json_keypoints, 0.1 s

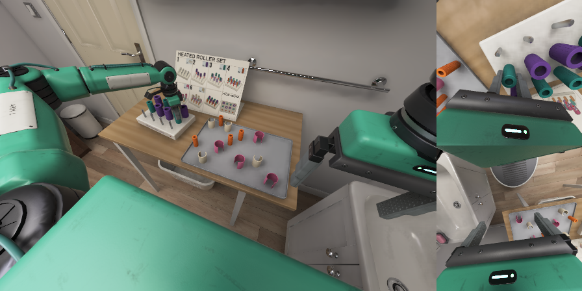R 269 -104 347, 0 1 -100, 0 100 1, 110. L 583 445 88, 1 0 -100, 64 77 0, 30. Camera 125 30 557, 59 24 -77, 38 -92 0
{"right": {"points": [268.4, -104.8, 467.4, 268.8, -168.9, 346.9, 268.9, -38.9, 347.9]}, "left": {"points": [582.8, 444.6, 208.3, 599.4, 463.8, 88.4, 567.5, 425.5, 88.2]}}

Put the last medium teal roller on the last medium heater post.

{"right": {"points": [268.7, -104.9, 467.3, 269.0, -169.0, 346.8, 269.1, -39.0, 347.9]}, "left": {"points": [583.1, 445.3, 207.9, 603.1, 468.5, 88.0, 564.1, 421.9, 87.9]}}
